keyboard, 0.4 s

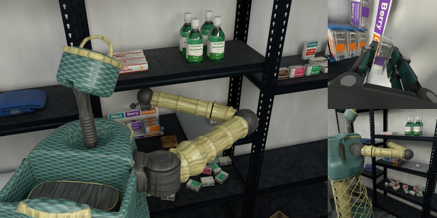R -129 876 1482, -9 66 75, -11 -75 65, 32. Base. Camera 1046, -1 52 85, 100 3 0

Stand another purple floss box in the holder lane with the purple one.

> a54 f38 s36 k17 q2 l5 x3
